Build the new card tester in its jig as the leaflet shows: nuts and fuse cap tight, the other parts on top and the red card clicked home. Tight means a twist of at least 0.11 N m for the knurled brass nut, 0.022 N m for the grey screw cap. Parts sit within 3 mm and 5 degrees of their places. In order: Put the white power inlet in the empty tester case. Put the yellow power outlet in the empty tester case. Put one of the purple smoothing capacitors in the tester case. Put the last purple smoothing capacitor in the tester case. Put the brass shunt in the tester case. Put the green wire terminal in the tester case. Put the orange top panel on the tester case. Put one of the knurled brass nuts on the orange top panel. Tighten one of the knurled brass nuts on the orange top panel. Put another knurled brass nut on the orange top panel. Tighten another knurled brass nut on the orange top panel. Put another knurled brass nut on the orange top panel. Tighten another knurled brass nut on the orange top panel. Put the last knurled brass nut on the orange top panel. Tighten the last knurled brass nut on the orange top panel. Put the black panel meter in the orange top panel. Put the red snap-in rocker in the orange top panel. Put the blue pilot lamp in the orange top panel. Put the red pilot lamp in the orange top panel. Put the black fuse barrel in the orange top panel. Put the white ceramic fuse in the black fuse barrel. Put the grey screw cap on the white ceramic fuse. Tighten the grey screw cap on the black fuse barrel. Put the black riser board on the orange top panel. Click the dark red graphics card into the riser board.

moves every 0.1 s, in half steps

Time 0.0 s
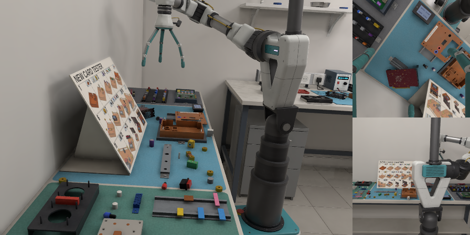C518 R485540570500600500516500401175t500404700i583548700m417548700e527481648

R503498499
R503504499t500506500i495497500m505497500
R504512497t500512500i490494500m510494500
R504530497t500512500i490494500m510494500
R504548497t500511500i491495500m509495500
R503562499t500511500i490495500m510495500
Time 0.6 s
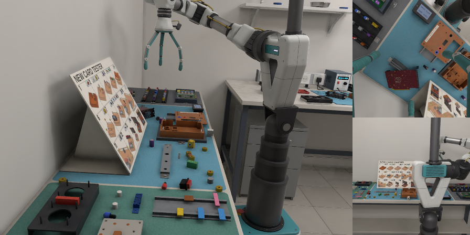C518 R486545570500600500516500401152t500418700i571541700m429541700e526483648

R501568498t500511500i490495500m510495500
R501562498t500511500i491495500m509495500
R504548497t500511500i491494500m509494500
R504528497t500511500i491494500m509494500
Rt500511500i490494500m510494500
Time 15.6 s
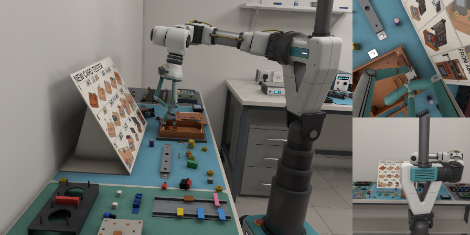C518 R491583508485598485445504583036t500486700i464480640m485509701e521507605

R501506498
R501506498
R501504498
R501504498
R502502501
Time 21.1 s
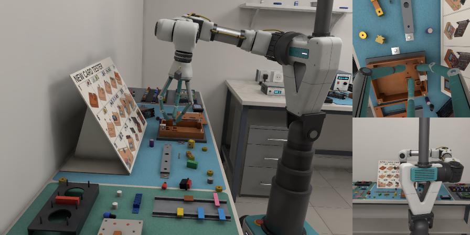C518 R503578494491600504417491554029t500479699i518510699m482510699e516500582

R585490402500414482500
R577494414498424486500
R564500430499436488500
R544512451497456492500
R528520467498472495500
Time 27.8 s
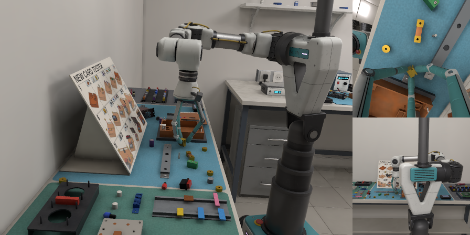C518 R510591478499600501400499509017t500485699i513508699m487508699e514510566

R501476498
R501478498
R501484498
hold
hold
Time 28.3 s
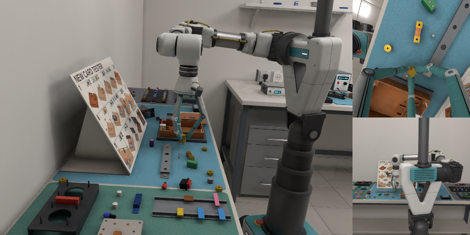C518 R510587478499600501400499509017t500485699i513508699m487508699e514508566

hold
R503490499
R502478501500502500500
R502458505500510500500
R501444512501522498500
R497440523500542496500
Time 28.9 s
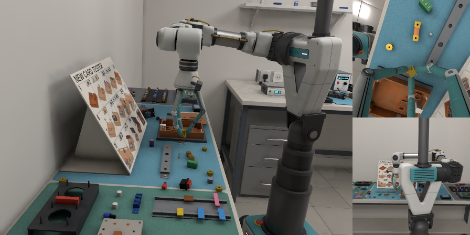C518 R510582479499600501401499514017t500485699i513508699m487508699e514505567

R493446535501562494500m507494497
R490462549501584494500
R489480560504600493500i492496497
R486490565506610492500e505492564
R485496567507614490500e507492565
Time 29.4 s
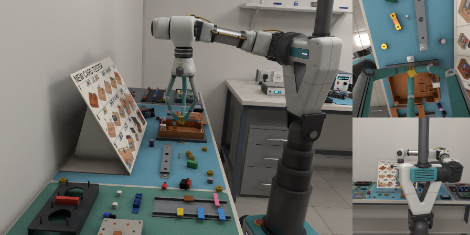C518 R508575490505600501427503568017t500485699i513508699m487507699e515502578

R485496567509616491500
R488498566511616492500
R487498568514616491500
R486498565514616491500
R485500567515616492500
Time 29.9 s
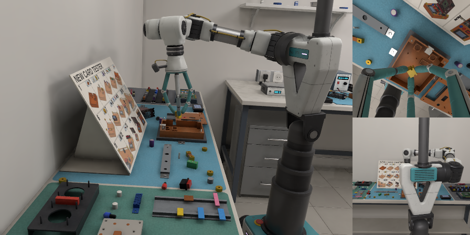C518 R506574503512599501495500600017t500485699i513508699m487507699e517501590

R485500567518614491500e516492556
R487500563518610491500
R489502560518604491500i493496498m508496497
R492516550517588493500
R492530541514570494500
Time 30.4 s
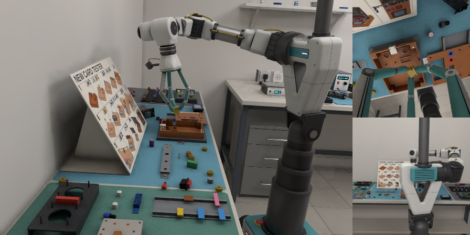C518 R503575518519598500573485566017t500485699i513508699m487507699e520500601

R496538525511546497500
R497536514507526499500
R502522505
hold
R503500499
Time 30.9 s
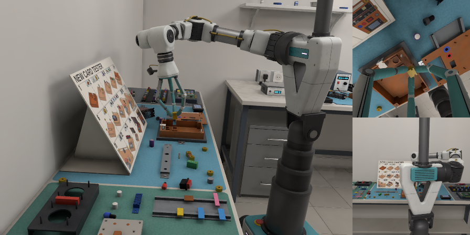C518 R502582522521598501586481548017t500485699i513508699m487507699e521502603

hold
hold
hold
hold
R502498496
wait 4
R504500497497498501500
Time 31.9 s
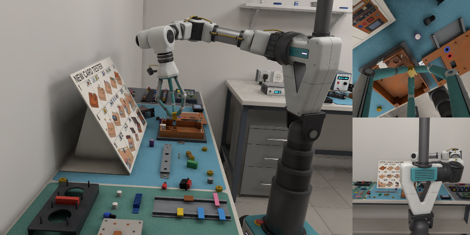C518 R502582522521598501585481548017t500485699i513508699m487507699e521502603

R505502498497496501500i493495498
R504504500499496502500
R503506499
R503506499
R502504501
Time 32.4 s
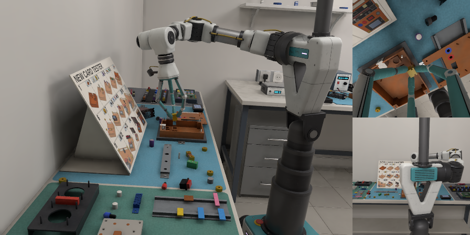C518 R502583522520598501585482550017t500485699i513507699m487508699e521503603

R504504502
R502504501
R501504498
R499502497499500502500
R504500497500500509500
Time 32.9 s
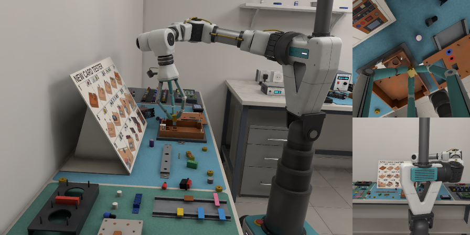C518 R502584522520598501585483550017t500485699i513508699m487508699e521504604

R508500497501500516500
R512500499500500522500
R513500498499500524500
R513502498499500524500
R513500498501500521500
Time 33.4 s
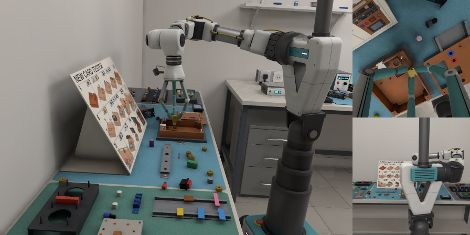C518 R502585522505600500586495550017t500485699i513508699m487508699e522501607

R510500498502500514500
R505498498m507494497
hold
hold
R501500498
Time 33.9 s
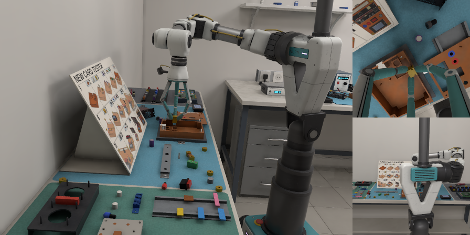C518 R503585522499600501586500550017t500485699i513508699m487507699e523500607

R503504499
R504508497
R504514497e500506504
R504516497e500502500
R501516498e500508504
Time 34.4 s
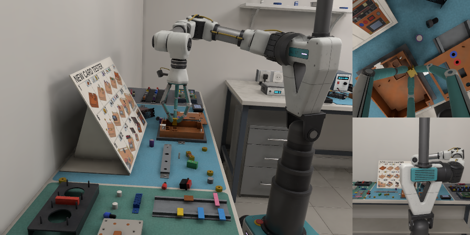C518 R503588522499600501586500550017t500485699i513508699m487507699e522500607

R501512498e499508502
R503510499e500510504
R501504498m507496498e501502503
Re502502505
hold
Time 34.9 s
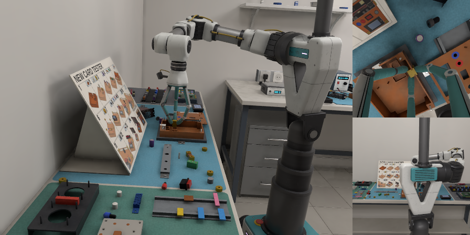C518 R503590522499600501586500550017t500485699i513508699m487507699e522501607

hold
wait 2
Rt500503499i496498499m504497499
Rt500501500i499500500m501500500
Rt500499500i501500500m499500500
Rt500498500i502501500m499501500
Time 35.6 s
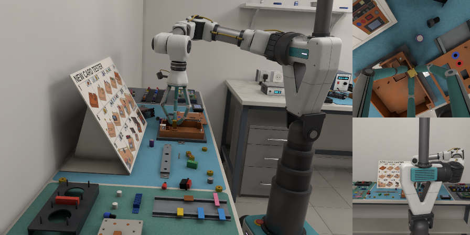C518 R503590522499600501586500550019t500484699i514508700m486508699e522501607

Rt500497500i502501500m498501500
hold
Ri502501500m498501500
Rt500499500
R504492497
R504480497
R504468497
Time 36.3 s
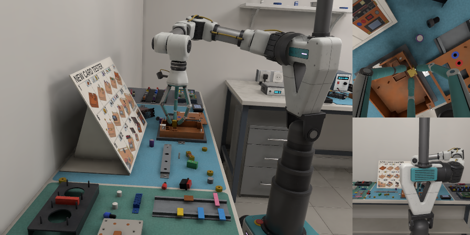C518 R503589522499600501586500550026t500481699i517510700m483510699e522501607

R503462499
R503468499
hold
hold
hold
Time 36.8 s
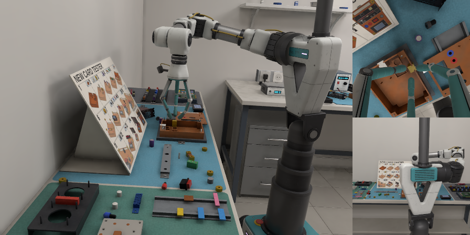C518 R503584522499600501586500550026t500481699i517510700m483510699e523499607

hold
Ri495497498
hold
Ri495497498
Ri495497498
Ri495497498
